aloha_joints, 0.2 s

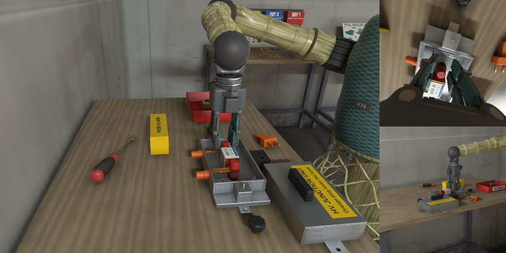R joints 110 28 75 97 -73 -83 -6, 749 -11 61, 0 1 -100, -95 32 1, 33. Torso joints 493. Base. Camera 1116 522 409, -40 -80 -44, -90 43 2
[1.914, 0.486, 1.312, 1.691, -1.272, -1.441, -0.104, 0.29, 0.493, 0.000, 0.000, 0.000]

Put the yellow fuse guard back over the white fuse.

[1.919, 0.493, 1.330, 1.679, -1.266, -1.466, -0.117, 0.29, 0.495, 0.000, 0.000, 0.000]
